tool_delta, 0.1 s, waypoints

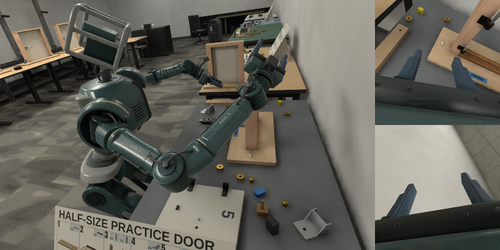R 249 174 744, 49 -38 79, -77 -61 19, 83. L 122 422 1203, 82 57 -4, -4 -1 -100, 56. Base. Camera 1378, -7 48 88, 99 14 0

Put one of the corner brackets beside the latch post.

R459432472524476534500 L501499500500500501500 B500500500
